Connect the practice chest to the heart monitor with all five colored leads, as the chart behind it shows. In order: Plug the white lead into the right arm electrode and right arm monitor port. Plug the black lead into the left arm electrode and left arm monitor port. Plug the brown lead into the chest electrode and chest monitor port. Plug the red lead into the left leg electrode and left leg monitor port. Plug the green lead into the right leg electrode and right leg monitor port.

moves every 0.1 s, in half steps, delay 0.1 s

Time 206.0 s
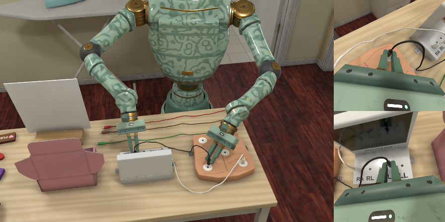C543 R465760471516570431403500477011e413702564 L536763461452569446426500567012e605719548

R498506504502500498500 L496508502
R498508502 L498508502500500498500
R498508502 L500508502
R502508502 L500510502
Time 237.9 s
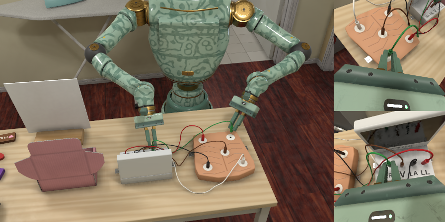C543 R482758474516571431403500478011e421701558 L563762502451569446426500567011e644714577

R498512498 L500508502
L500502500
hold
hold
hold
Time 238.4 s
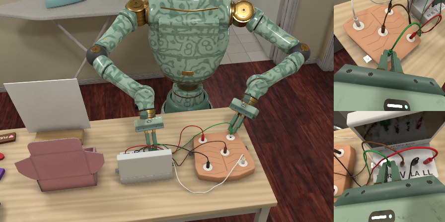C543 R482759474516571431403500478011e421702558 L562763502451569446426500567011e644714577

hold
R500506500500500498500 L500506500498500500500
R502512500 L502512500
R502512500 L502512500498500500500
R500508500 L500510502
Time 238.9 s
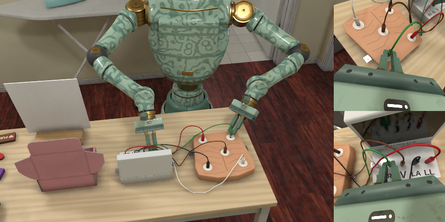C543 R483762474516571431403501478011e422703558 L563765501451568445426501567011e644715578

R498510502 L500510502
R500512502 L500510500
R500510500 L498510500
R500510500500500500500 L500510500
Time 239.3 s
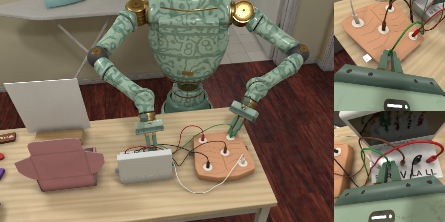C543 R482763474516570431403501478011e422705559 L563767502451568445426501567011e644716578

hold
hold
R500514500 L500514500
R500522502 L500522500
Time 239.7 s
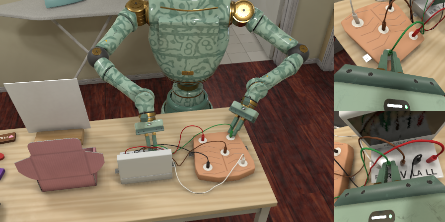C543 R482764474517570430403501478011e422705559 L563767502451567445426501567011e643717578

R500528502 L500530500
R500534500 L500536500
R500530500 L500530502
R500526502 L500526502
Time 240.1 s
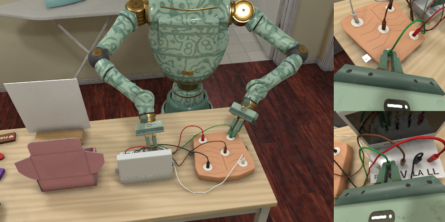C543 R482765474517569429402501478011e423707559 L563768502450565443426502567012e643718579

R500514500 L500516502
R500504500 L500504502
R500500500 L500500502
hold
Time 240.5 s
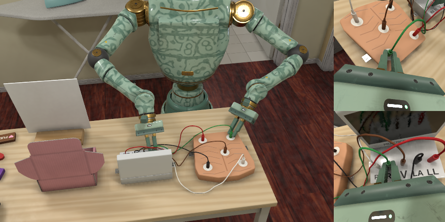C543 R482765474517570431403501478011e422706559 L563768501451568445426501567012e643717578

hold
R500500502500500500511 L502500502500500500510
hold
L500500502
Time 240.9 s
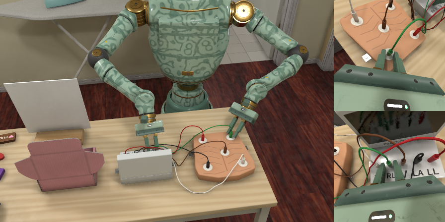C543 R483765474517570431403501478022e422706559 L563768502451568445426501567022e643717578

hold
R498496504 L502496504
R497490508 L507488508
R495476520 L513476515
R494460532e471474512 L522462527
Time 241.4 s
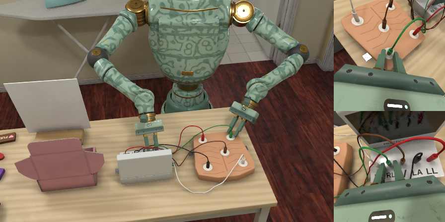C543 R482763475517570431403501478022e420705560 L564767503451568445426501567022e645715580

R489444545e463466516 L530446536
R488432555e455462523 L537432544
R488424559500500500533 L539424548500500500533
R486422559 L539422548
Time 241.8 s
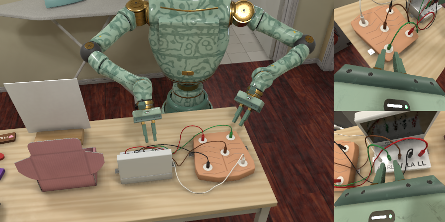C543 R480751486517570431403501478022e411697565 L571754511451568445426501567027e654703588

R487432551 L535434540
R492452537 L524454528
R497474520 L513474515
R499490508 L506490506
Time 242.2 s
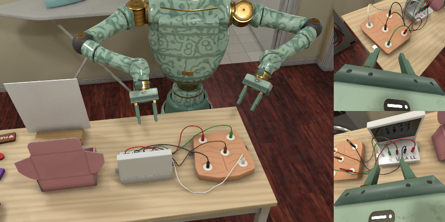C543 R477738496517570431403501478055e406692569 L577742518451568445425501567055e658692596

R500498502
hold
L500498500
hold
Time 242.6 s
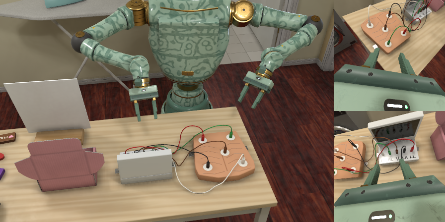C543 R477737496517570431403501478055e406692569 L578741519451568445426501567055e658692596

hold
hold
hold
hold
